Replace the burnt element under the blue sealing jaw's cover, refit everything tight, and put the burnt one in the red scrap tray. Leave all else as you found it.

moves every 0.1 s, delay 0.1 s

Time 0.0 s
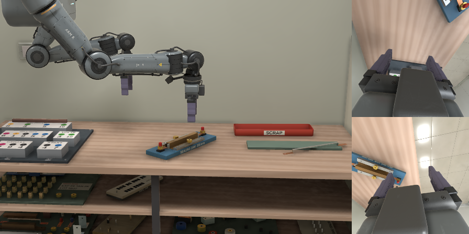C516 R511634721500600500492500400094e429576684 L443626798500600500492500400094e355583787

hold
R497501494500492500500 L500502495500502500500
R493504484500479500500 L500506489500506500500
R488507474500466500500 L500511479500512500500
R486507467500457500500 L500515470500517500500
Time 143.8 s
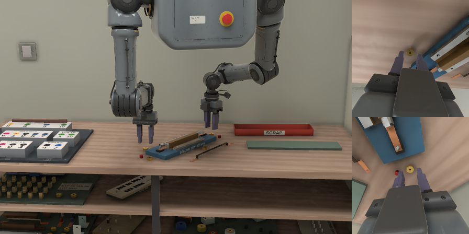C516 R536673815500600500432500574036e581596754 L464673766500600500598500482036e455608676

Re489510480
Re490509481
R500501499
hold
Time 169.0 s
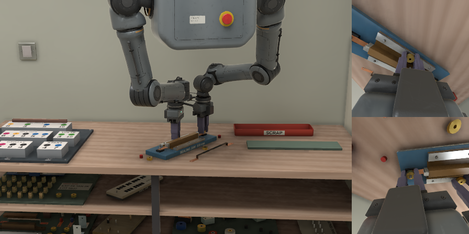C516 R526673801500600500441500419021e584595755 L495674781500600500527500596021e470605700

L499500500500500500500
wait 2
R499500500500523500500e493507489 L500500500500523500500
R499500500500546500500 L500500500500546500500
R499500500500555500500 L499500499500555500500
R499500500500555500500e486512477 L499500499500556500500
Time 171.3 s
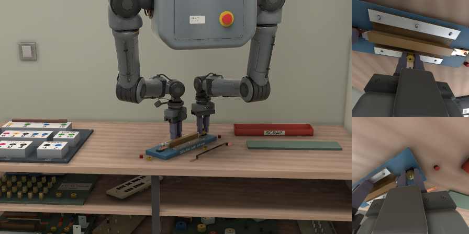C516 R526673801500600500593500538021e569607723 L496674781501600500428500431021e456603710

R500500500500508500500 L498500500500510500500
R499500500500467500500 L499500500500468500500
R500501499500449500500 L501500499500449500500
R501501499500445500500 L500500500500446501500
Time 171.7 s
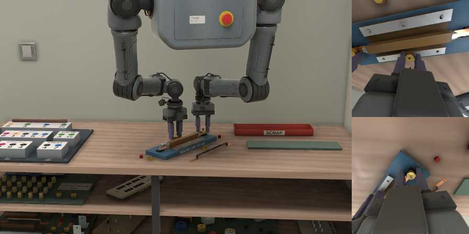C516 R525673801500600500597500524032e569607723 L495674781501600499418500443027e454602713

R500500500500445500500 L500500501500446501500
R500499501500446500500 L500500500501446501500
R500499501500446500500 L500500499501446501500
R499500500500446501500 L500500500500446500500
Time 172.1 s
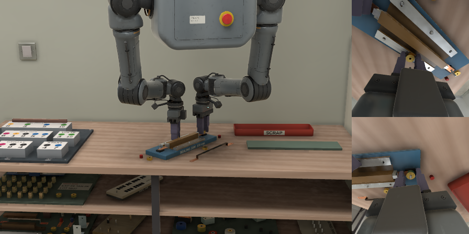C516 R526674801500600500548500588032e570606725 L495674781500600500486500401027e458604705

R500501499500446500500 L500500501500446500500
R500500500500446500500 L500500500500446500500
R500500500500446500500 L500500500501446500500
R500500500500446500500 L500500500501446500500
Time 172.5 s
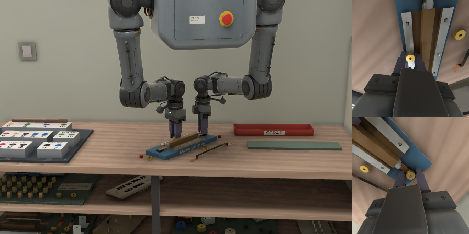C516 R526674801500600500468500595032e572606730 L495674781500600500564499423027e461606700

R500500500499446500500e503495517 L500500501500446500500
R500499501499446500500 L501500501500446500500
R499500500500445500500 L500500500500446501500
R501500500500446500500 L500500500500446501500
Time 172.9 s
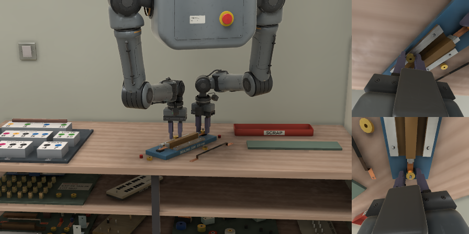C516 R525674801500600500408500540032e574603738 L495674781501600500600499495027e463606697

R501500500499446500500 L500500500500446500500
R500500500500446500500e511489523 L500500500500446500500
R500500500500446500500 L500500500500446500500
R500500499499450500468 L500500500500449500473
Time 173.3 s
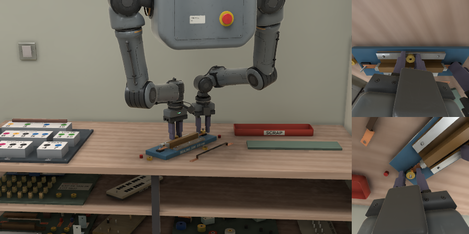C516 R526674802500600500409501459032e580598749 L495674781500600500572500570027e466606698

R500499500499467500500 L500500500500467500500
R499500500500486501500 L499500500500486501500
R499501499500496501500 L499500499500496501500
L500500500
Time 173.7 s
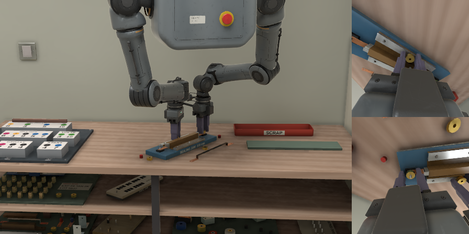C516 R525673801500600500440500420031e583595755 L495674781500600500528500596027e469605699

hold
hold
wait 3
R500500500500524500500e493507490 L500500500500524500500
R499500500500547500500 L500500500500547500500
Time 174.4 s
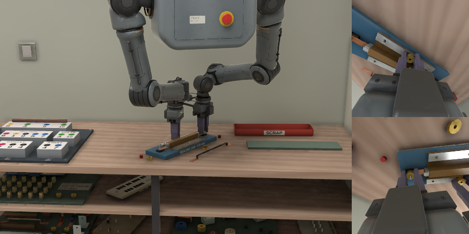C516 R526674801500600500441500419021e584595755 L495674781499600500527500596021e469605699

R499500500500554500500 L500500499500554500500
R499500500500555500500e486512476 L500500499500555500500
R499500500500556500500 L500500499499556500500
R499500500500556500500 L500500499499556500500
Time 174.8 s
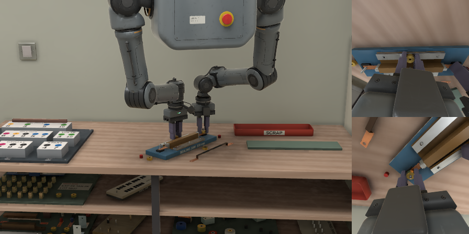C516 R526674801500600500400500492021e577601743 L496674781500600501591500542021e464606697

R499500500500556500500 L499500499500555500500
R499500500500556500500 L499500499500555500500
R500500500500556500500 L499500499500556500500
R500500500500556500500 L499500499500556501500
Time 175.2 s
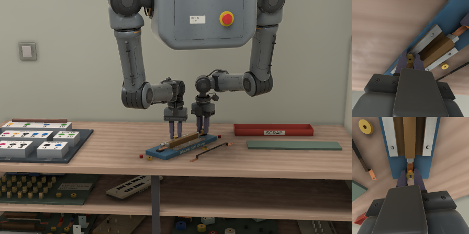C516 R526674801500600500427500568021e573605734 L496674781501600500592500461021e461606698

R500500500500556500500 L498500499500555501500
R500500500500556500500 L498500499500555501500
R500500500500556501500 L498500499500556501500
R500500500500556501500 L498500499500556501500
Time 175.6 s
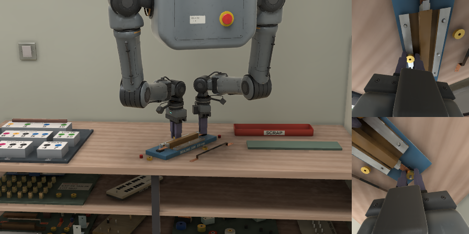C516 R526674801500600500492500600021e571606728 L496674781501600500543500410021e460605701

R500500500500555500500 L497500500500555501500
R500500500500555500500 L497500500500555501500
R500500500500555500500 L497500500500555500500e491495515
R500500500500554500511 L498500501501555500510
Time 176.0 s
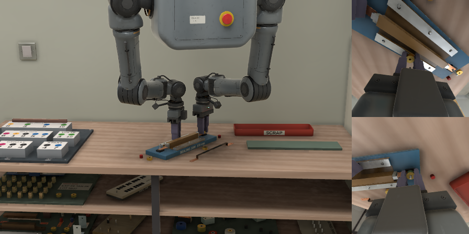C516 R526674801500600500569500572021e570607724 L496674781501600500461500408021e457604707

R500500500500554500500 L498500501501556500505
R500500500500547500500 L498500501500548500500
R500500500500509500500 L498500501501509500500
R499500500500468500500 L498500501501468500500
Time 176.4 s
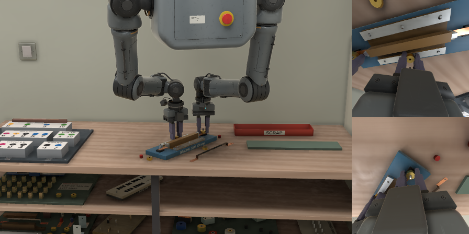C516 R526674801500600500600500502032e568607722 L496674781500600499407500463021e453600715

R500500500500448500500 L498500501500449500500
R500499501500445500500 L498500501500445500500
R499500501500445500500 L498500501500444500500
R499500500500446500500 L500500500500445500500
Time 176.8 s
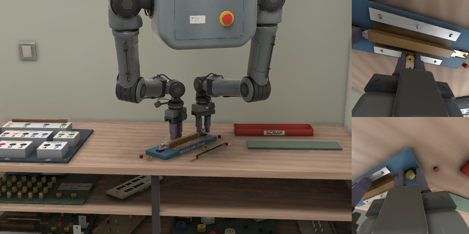C516 R526674801500600500573500569032e570606724 L495674781500600500456500410026e457604706

R500500500500446500500 L501500500500445500500
R500500500500446501500 L500500500500446500500
R500500500500446501500 L499500500500446501500
R500500500500446500500 L500500500500446501500
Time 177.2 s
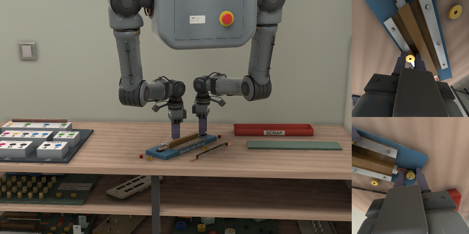C516 R525674801500600500509500600032e571606727 L495674781501600500527499404026e460605702

R501500500500446499500 L501500501501446500500
R500499500500446500500 L500500501501446500500
R500500500499446500500e504495518 L500500500500446500500
R499500500499446500500 L501500500500446500500
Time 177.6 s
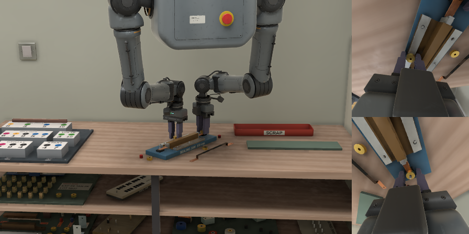C516 R526674801500600500432500574032e573604734 L495674781500600500589500455026e461606698

R499500500500446500500 L500500500500446500500
R501500500500446500500 L499500500500446500500
R501500500500446500500e512490524 L500500500500446501500
R500500500500446500500 L500500500500446501500
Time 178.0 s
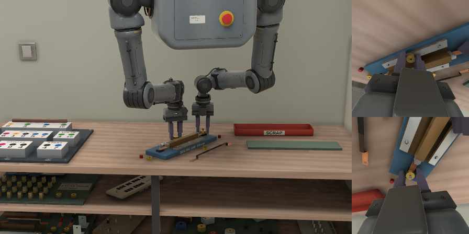C516 R525674801500600500400500500032e578601744 L495674781501600500594499535026e464606697

R500500500499446500500 L500500501500446500500
R500500500499449500468e509488519 L500500500500449500473
R500500500500467500500 L500499500500466500500
R500500499500486500500 L499500499500486500500
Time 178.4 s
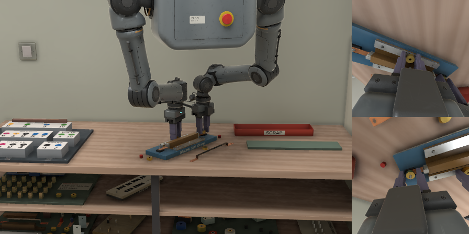C516 R526674802500600500431500427032e583596754 L496674781500600500539500592026e469605699

hold
hold
hold
hold
hold
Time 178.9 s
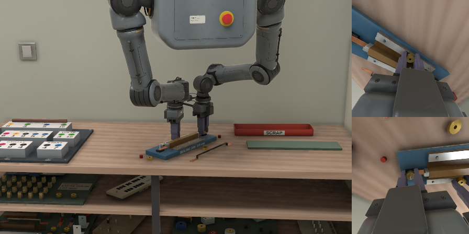C516 R526674801501600500441501419021e583595755 L495674781500600500527500596021e470605699

hold
hold
R499499500
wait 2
R499499500499521501500 L500500500500521501500
R499499501499542501500 L500500500500542501500
R499499501499550501500e488511482 L500500500500550500500
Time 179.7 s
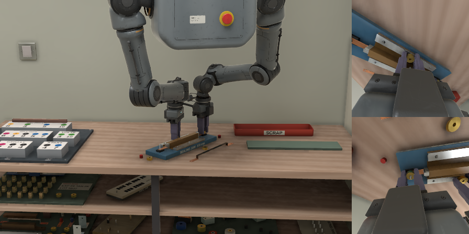C516 R526674801501600500431501428021e583596753 L495674781500600500539500592021e469605699

R499499501500551501500 L500500500500551500500
R499499501500551501500 L499500500500551501500
R499499501500550501500e486511477 L499500499500551500500
R499499501500550501500 L499500499500551500500
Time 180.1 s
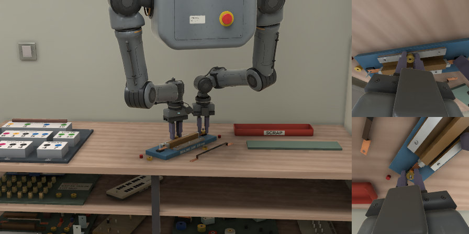C516 R526674801500600500400500495021e578600745 L496674781500600500592500540021e465606698

R499499501500551501500 L499500499500552500500
R499499501500550501500 L499500499500551500500
R500499501500550501500 L499500499500551500500
R500499501500550501500 L499500499500551500500
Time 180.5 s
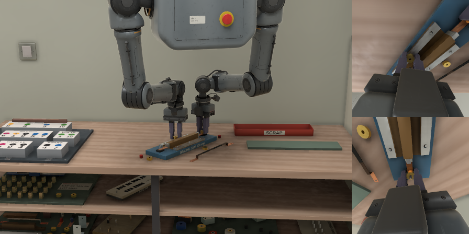C516 R525674801500600500425500566021e573604736 L496674781500600500594500465021e462606698

R500499501500550500500 L498500499500551500500
R500499501500550500500 L498500499500551500500
R500499501500550500500 L498500500500551500500
R500499501501550500500 L498500500500551500500
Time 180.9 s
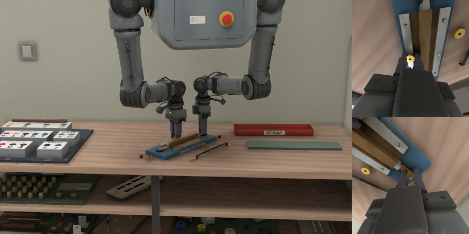C516 R525674801500600500492500600021e571606729 L496674781501600500544500410021e460606701

R500499501501550500500 L498500500501551500500
R500499500500550500500 L498500500501551500500
R500499500500551500500 L498500500501551500500
R500499500500551500500 L498500500501551500500
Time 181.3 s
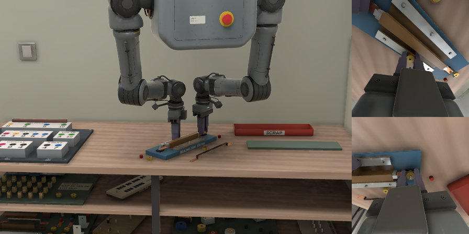C516 R526674801500600500562500578021e570607724 L496674781501600499469500405021e458604706

R499499501500548500500 L498500501501548500500
R499499501500531500500 L498500501501530500500
R499499501500513500500 L498500501501511500500
hold
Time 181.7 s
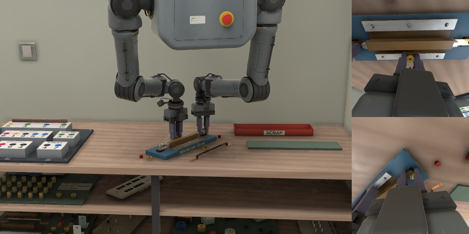C516 R526674801500600500596500529021e569607723 L496674781500600499419500441021e454602713

hold
hold
R499499500501522500500 L499500501501520500500e495497505
R500499500501538500511 L499500500500536500510
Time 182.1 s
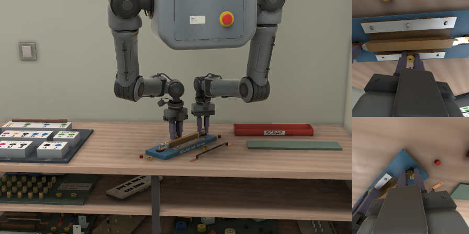C516 R526674801500600500597500523021e569607723 L496674781500600499416500446021e454602713

R499499500500529500500 L498500500500527500505
R499499501 L499500500
hold
R500501498500502500500
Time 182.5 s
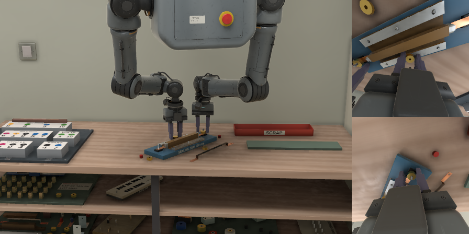C516 R525673802500600500600500491032e568607723 L495674781500600499404500474026e452600717

hold
R500500500
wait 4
L501500501
hold
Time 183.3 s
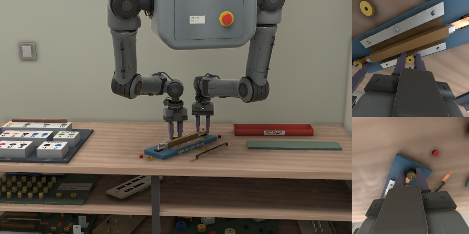C516 R525674801500600500599500490032e568607722 L495674781500600499403500474026e452600717

hold
hold
R500501500500477500500 L500500500500477500500
R500500500500454500500 L500500500500454500500
